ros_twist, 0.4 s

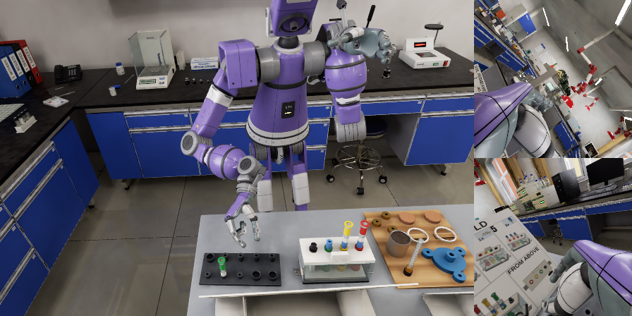R 513 -275 977, 79 22 -57, 26 -97 -1, 15, tips 15 26 124, 15 68 126, 6 43 74, -10 40 66. L 456 3 1467, 67 -73 7, -73 -68 -4, 96, tips 15 12 123, 21 -106 124, 4 -106 125, -13 -107 122. Base. Camera 1079 -380 1670, -81 13 -58, 20 98 -7

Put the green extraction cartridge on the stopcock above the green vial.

right_twist: {linear: {x: -0.033, y: -0.183, z: -0.041}, angular: {x: 0.00, y: 0.00, z: 0.00}}
right_gripper: {position: 0.015}
right_thumb: {thumb_x: 0.000, thumb_y: 0.000, thumb_z: 0.000}
right_index: {index_x: 0.000, index_y: 0.000, index_z: 0.000}
right_middle: {middle_x: 0.000, middle_y: 0.000, middle_z: 0.000}
right_ring: {ring_x: 0.000, ring_y: 0.000, ring_z: 0.000}
left_twist: {linear: {x: 0.000, y: 0.000, z: 0.000}, angular: {x: 0.00, y: 0.00, z: 0.00}}
left_gripper: {position: 0.096}
left_thumb: {thumb_x: 0.000, thumb_y: 0.000, thumb_z: 0.000}
left_index: {index_x: 0.000, index_y: 0.000, index_z: 0.000}
left_middle: {middle_x: 0.000, middle_y: 0.000, middle_z: 0.000}
left_ring: {ring_x: 0.000, ring_y: 0.000, ring_z: 0.000}
cmd_vel: {linear: {x: 0.000, y: 0.000}, angular: {z: 0.000}}
